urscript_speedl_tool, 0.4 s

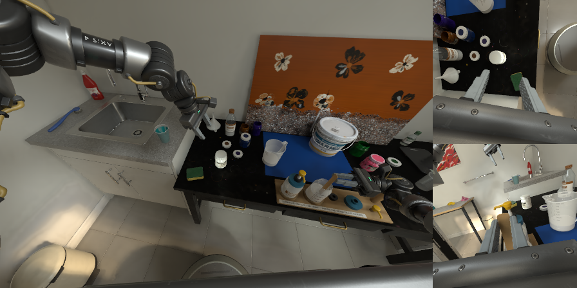R 514 543 321, -98 2 19, 19 6 98, 21. L -45 377 442, 33 93 16, -39 29 -87, 55. Base. Head -3 46. Camera 747, 0 72 69, 100 0 0

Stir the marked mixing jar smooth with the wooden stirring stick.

speedl(in_tool([0.024, 0.013, -0.001, 0.00, -0.01, -0.17]), a=5) # right
rq_move(222) # right
speedl(in_tool([0.000, 0.000, 0.000, 0.00, 0.00, 0.00]), a=5) # left
rq_move(127) # left
set_base([0.000, 0.000, 0.000])
set_head([0.00, 0.00])
